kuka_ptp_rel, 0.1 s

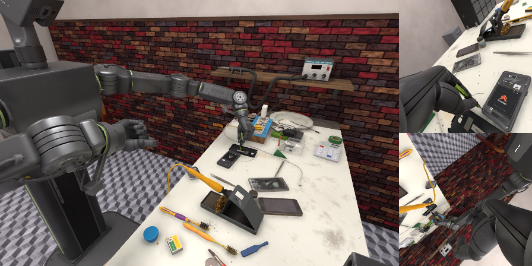R joints 81 49 -74 112 129 -42 -139, 485 -5 317, 60 76 -24, -79 54 -29, 16, tips 14 20 91, 14 59 92, 5 37 62, -8 34 56, -18 33 50. L joints 70 57 -81 39 132 -65 -66, 573 477 78, -5 -18 -98, -82 57 -7, 0, tips 17 -29 104, 14 -45 106, 5 -38 53, -8 -34 48, -17 -32 45. Torso joints 661. Camera 762 -319 558, -40 78 -48, 89 46 0

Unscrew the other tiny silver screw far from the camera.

R: GRIP(15.3)
L: PTP_REL {A1 0.17, A2 3.83, A3 -2.02, A4 8.14, A5 -3.85, A6 8.34, A7 11.36}
